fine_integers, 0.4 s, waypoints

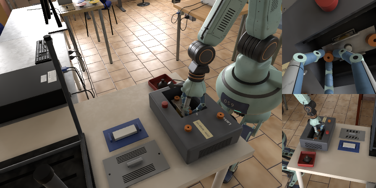R 341 -59 76, 20 4 -98, -95 -22 -20, 23, tips 0 -20 147, 16 9 147, -17 10 147. Base. Camera 825 254 664, -46 -60 -65, -74 67 -9
34128,-5932,7607,-23252,18591,-1984,2298,0,-1990,14678,1624,930,14689,-1736,966,14702,0,0,0

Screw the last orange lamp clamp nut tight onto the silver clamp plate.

34244,-5946,8203,-28448,7495,-849,2937,0,-2290,14678,1912,1082,14656,-1925,1145,14597,-3,2,0
